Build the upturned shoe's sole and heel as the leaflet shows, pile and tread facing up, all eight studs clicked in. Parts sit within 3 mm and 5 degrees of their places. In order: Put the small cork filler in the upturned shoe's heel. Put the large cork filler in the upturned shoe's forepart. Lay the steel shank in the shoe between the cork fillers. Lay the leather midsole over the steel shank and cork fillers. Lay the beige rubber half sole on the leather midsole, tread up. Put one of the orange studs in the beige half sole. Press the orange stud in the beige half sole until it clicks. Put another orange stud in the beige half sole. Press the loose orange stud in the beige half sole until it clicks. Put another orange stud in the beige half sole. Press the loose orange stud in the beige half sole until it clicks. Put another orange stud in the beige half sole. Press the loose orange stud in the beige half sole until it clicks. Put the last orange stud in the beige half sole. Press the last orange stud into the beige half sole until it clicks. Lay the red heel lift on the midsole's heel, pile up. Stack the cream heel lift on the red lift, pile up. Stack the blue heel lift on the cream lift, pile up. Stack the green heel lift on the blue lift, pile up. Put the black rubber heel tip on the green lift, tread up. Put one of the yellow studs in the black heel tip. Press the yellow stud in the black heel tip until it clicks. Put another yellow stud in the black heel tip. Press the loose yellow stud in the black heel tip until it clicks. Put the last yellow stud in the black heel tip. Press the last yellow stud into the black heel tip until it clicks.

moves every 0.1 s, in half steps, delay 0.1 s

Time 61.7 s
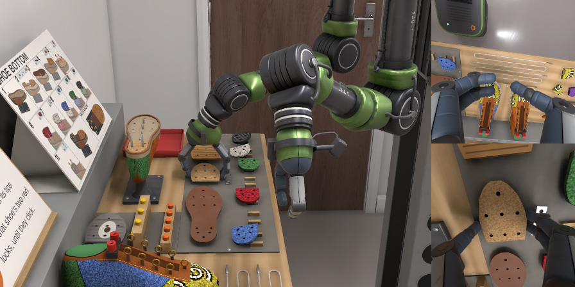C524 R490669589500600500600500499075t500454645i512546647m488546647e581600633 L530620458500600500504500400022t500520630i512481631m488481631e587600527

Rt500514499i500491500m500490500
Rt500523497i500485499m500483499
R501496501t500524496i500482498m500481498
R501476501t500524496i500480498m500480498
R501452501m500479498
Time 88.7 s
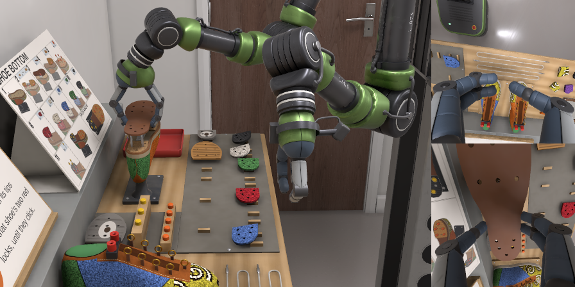C524 R451625575500600501600500500054t500465644i512536646m488535646e544589614 L530613458499600501504501400017t500517629i512483630m488483631e585600526

R501504501
R501504501503500497500
R501506501
R501510501
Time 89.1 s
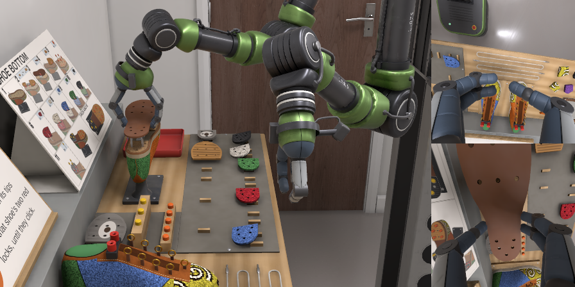C524 R451625575502600504600498500054t500465644i512536646m488535646e542588613 L530613458499600501504501400017t500517629i512483630m488483631e585600526

R501514501
hold
hold
hold
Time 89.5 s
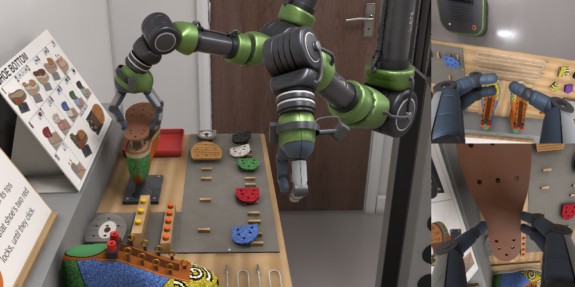C524 R451627575502600504600498500054t500465644i512536646m488535646e542588613 L530613458499600501504501400017t500517629i512483630m488483631e585600526

hold
R503514503
R503528503
R503536503
R503530503
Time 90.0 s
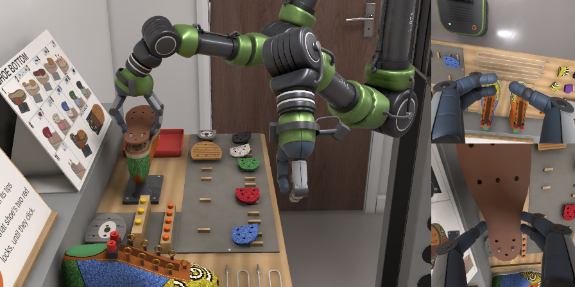C524 R451630575502600504600498500054t500465644i512536646m488535646e543588613 L530613458499600501504501400017t500517629i512483630m488483631e585600526

R501518501
hold
hold
hold
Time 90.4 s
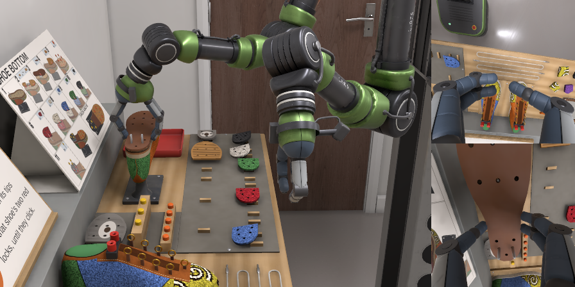C524 R451634575502600504600498500054t500465644i512536646m488535646e543588613 L530613458499600501504501400017t500517629i512483630m488483631e585600526

R503498503
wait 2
Lt500501501i500500501
Lt500507507i500494507m500494506
Lt500525516i500476516m500476515
Lt500545517i500456517m500456517
Lt500546510i500451509m500451509
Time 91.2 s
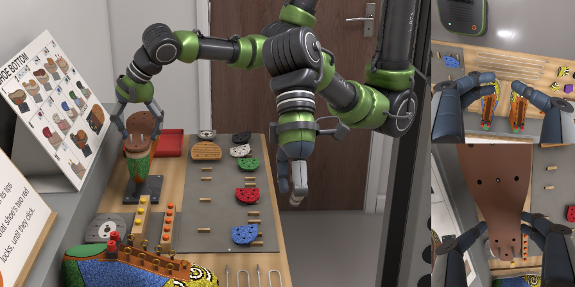C524 R451634575502600504600498500054t500465644i512536646m488535646e543588613 L530613458499600501504501400032t500525637i512476638m488476637e585600526

Li500465501
Lt500518497i500482497m500482497
Lt500508498m500493499
hold
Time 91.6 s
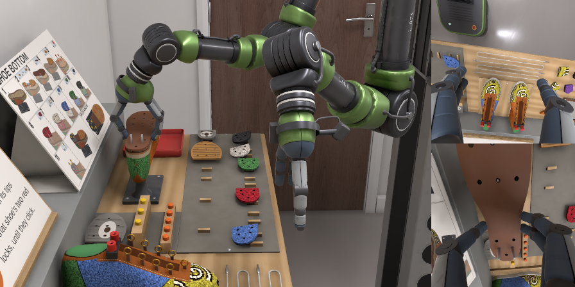C524 R451634575502600504600498500054t500465644i512536646m488535646e543588613 L530613458499600501504501400125t500571647i512429647m488429647e585600526

Rt500522495i500480496m500480496 L501500507t500497500i500504500m500505500
R501502501t500508499i500493499m500493499 L490504530500508500500t500488500i500512500m500512500
R501504501t500499500i500501500m500501500 L478510558500516500500t500488500i500512500m500511500
R503504503t500498500i500502500m500502500 L463518588500526500500t500489499i500511499m500510499
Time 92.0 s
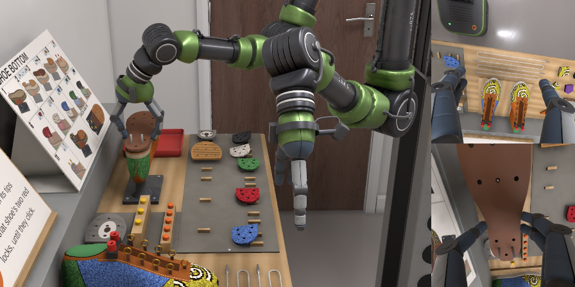C524 R451634575502600504600498500054t500465645i512536646m488535646e543588613 L530614459499600501504501400121t500570646i512432647m488432647e586600526

R503498503t500497500i500503500m500503500 L454522611500532500500t500499500i500501500m500501500
R503470503t500497500i500503500m500503500 L448526625500536500500t500495501i500504501m500505501
R504440504i500503500m500503500 L445526631500538500500t500499500i500501500m500501500
R518416516500506500500t500498500i500501500 L447528632501538501500t500494500i500505500m500504500
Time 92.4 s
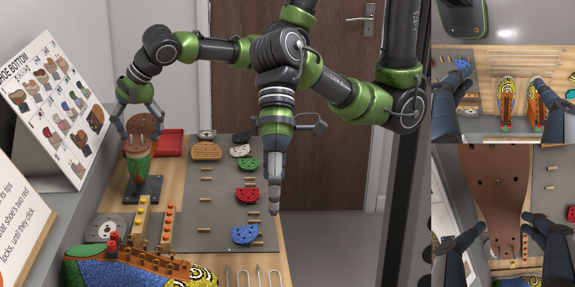C524 R451634575502600504600498500061t500461645i512539646m488538646e543588613 L522617474500600500488500401105t500562646i512440647m488439647e592600529

R536414532500516500500 L450528632501538501500t500492500i500506500m500506500
R561436555500528500500 L454528634501538501500t500500499i500500499m500500499
R579466574500540500500t500499501 L457528636501538501500i500498500
R595488587500546500500 L461528638501538501500m500498500
